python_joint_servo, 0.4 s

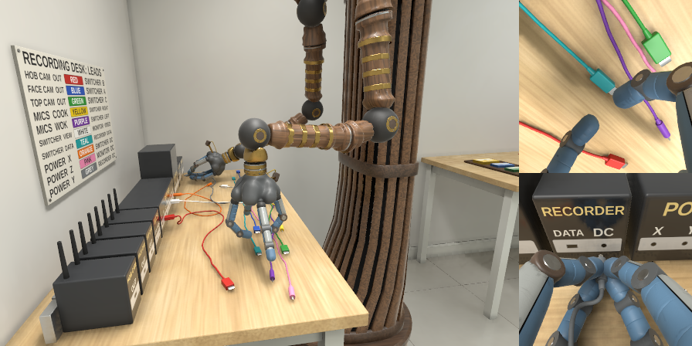R joints -55 -21 51 80 -74 -1 -133, 659 -397 48, 92 -3 -38, -29 -70 -65, 7, tips 0 -16 178, 10 -1 181, 1 11 178, -18 -1 179. L joints -21 -12 37 106 7 -96 -10, 435 394 54, 1 1 -100, -100 -8 -1, 28, tips 0 24 163, 146 0 158, 0 -24 163, -146 0 158. Torso joints 599. Base. Camera 535 1170 436, -14 -96 -25, -99 15 -3
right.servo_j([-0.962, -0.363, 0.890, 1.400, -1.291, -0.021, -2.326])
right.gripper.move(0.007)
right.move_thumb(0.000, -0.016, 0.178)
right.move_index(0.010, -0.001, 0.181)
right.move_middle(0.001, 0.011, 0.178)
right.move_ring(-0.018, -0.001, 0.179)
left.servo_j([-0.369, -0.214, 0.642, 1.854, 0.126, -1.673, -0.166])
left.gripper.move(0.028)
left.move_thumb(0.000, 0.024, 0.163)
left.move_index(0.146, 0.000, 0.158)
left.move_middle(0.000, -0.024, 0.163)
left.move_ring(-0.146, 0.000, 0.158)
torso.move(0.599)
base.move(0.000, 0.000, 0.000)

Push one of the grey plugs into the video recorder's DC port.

right.servo_j([-0.743, -0.252, 0.844, 1.374, -1.384, 0.097, -2.388])
right.gripper.move(0.000)
right.move_thumb(0.000, -0.010, 0.175)
right.move_index(-0.006, 0.000, 0.172)
right.move_middle(0.000, 0.002, 0.173)
right.move_ring(-0.006, 0.000, 0.173)
